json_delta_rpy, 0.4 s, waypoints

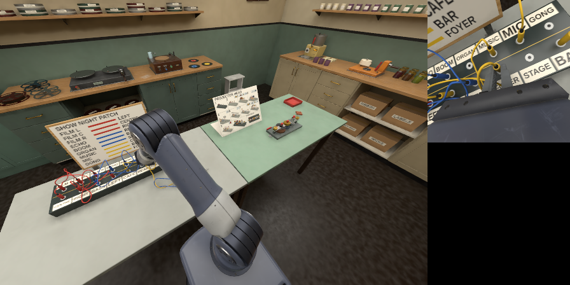R 665 141 88, 63 -11 -77, -18 -98 0, 12. Base. Head -31 45. Camera 10 112 762, 60 -37 -71, -52 -85 0

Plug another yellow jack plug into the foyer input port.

{"arm": {"position": {"x": -1.0, "y": 0.2, "z": -13.2}, "rotation": {"roll": 0.1, "pitch": 0.3, "yaw": 0.1}, "grip": 0.00}, "base": {"forward": 0.0, "left": 0.1, "turn_left": 0.0}}
